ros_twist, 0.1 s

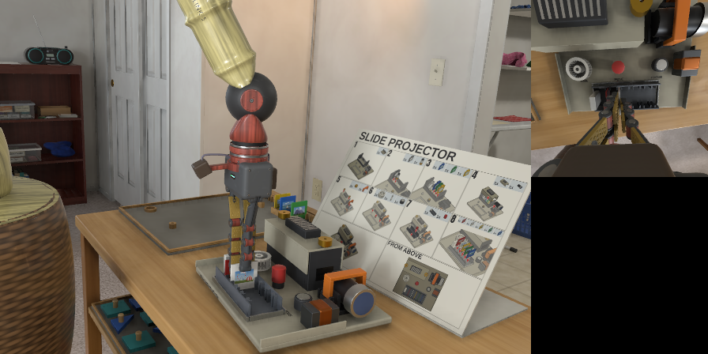R 399 -294 77, -1 0 -100, -27 -96 0, 2. Base. Camera -126 -936 435, 64 73 -24, 76 -65 5

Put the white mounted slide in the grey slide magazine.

twist: {linear: {x: 0.000, y: 0.003, z: -0.027}, angular: {x: 0.00, y: 0.00, z: 0.00}}
gripper: {position: 0.000}
cmd_vel: {linear: {x: 0.000, y: 0.000}, angular: {z: 0.00}}
